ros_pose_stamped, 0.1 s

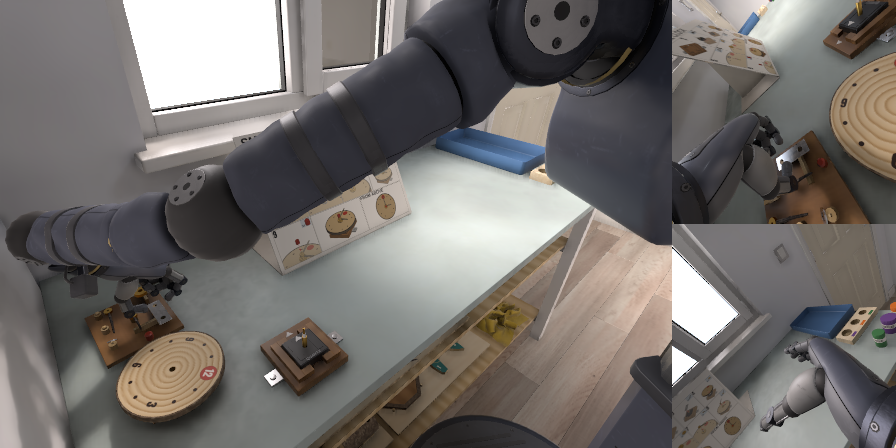R 435 -222 261, 36 88 -30, 92 -39 -3, 96, tips 15 -12 123, 21 106 124, 4 106 125, -13 107 122, -28 104 102. L 248 691 31, 7 5 -100, -56 83 0, 17, tips 17 -25 107, 17 -69 108, 6 -44 74, -10 -40 66, -21 -39 59. Base. Camera -274 444 497, 84 -13 -52, -15 -99 0
right_pose: {position: {x: 0.4349, y: -0.2223, z: 0.2610}, orientation: {x: -0.677, y: -0.438, z: -0.486, w: 0.337}}
right_gripper: {position: 0.0960}
right_thumb: {thumb_x: 0.0149, thumb_y: -0.0120, thumb_z: 0.1231}
right_index: {index_x: 0.0211, index_y: 0.1056, index_z: 0.1242}
right_middle: {middle_x: 0.0039, middle_y: 0.1063, middle_z: 0.1253}
right_ring: {ring_x: -0.0126, ring_y: 0.1067, ring_z: 0.1216}
right_little: {little_x: -0.0281, little_y: 0.1044, little_z: 0.1022}
left_pose: {position: {x: 0.2478, y: 0.6911, z: 0.0308}, orientation: {x: -0.291, y: 0.956, z: 0.013, w: 0.042}}
left_gripper: {position: 0.0165}
left_thumb: {thumb_x: 0.0173, thumb_y: -0.0249, thumb_z: 0.1065}
left_index: {index_x: 0.0171, index_y: -0.0692, index_z: 0.1078}
left_middle: {middle_x: 0.0065, middle_y: -0.0437, middle_z: 0.0744}
left_ring: {ring_x: -0.0100, ring_y: -0.0403, ring_z: 0.0661}
left_little: {little_x: -0.0214, little_y: -0.0394, little_z: 0.0593}
base: {forward: 0.0000, left: 0.0000, turn_left: 0.000}

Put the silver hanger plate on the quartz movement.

right_pose: {position: {x: 0.4349, y: -0.2225, z: 0.2610}, orientation: {x: -0.677, y: -0.438, z: -0.486, w: 0.337}}
left_pose: {position: {x: 0.2478, y: 0.6911, z: 0.0288}, orientation: {x: -0.292, y: 0.956, z: 0.014, w: 0.042}}
left_gripper: {position: 0.0169}
left_thumb: {thumb_x: 0.0164, thumb_y: -0.0246, thumb_z: 0.1069}
left_index: {index_x: 0.0171, index_y: -0.0693, index_z: 0.1077}
left_middle: {middle_x: 0.0065, middle_y: -0.0436, middle_z: 0.0744}
left_ring: {ring_x: -0.0096, ring_y: -0.0404, ring_z: 0.0655}
left_little: {little_x: -0.0209, little_y: -0.0394, little_z: 0.0587}
